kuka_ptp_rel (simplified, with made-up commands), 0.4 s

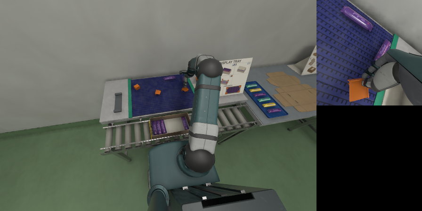R joints 16 52 74 42 -5, 653 -158 921, -41 6 -91, 89 -18 -42, 0, tips 14 40 124, 22 53 125, 4 53 124. Torso joints 670. Base. Head -7 56. Camera 10 164 1610, 56 -7 -83, -12 -99 0

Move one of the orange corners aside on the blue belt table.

PTP_REL {A1 0.01, A2 2.29, A3 -0.04, A4 -2.28, A5 -0.01}
SET_thumb({thumb_x 0.1, thumb_y -3.7, thumb_z 1.1})
SET_index({index_x 0.6, index_y 2.2, index_z 1.0})
